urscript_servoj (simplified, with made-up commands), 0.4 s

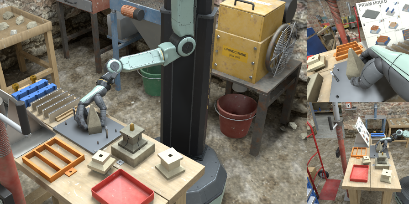R joints 45 -10 99 38 -46 9, 511 -215 40, 56 41 -72, 58 -81 -1, 47, tips 20 23 148, 30 90 150, 8 90 150, -14 51 68. Torso joints 729. Camera 1648 457 1023, -78 -28 -56, -34 94 0
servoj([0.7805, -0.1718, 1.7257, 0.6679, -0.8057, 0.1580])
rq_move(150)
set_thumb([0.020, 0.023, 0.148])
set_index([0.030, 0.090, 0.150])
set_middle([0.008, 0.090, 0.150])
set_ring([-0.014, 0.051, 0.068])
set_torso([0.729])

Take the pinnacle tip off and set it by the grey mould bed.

servoj([0.7785, -0.1682, 1.7170, 0.6609, -0.8028, 0.1583])
rq_move(182)
set_thumb([0.024, 0.062, 0.136])
set_index([0.029, 0.069, 0.145])
set_middle([0.007, 0.070, 0.143])
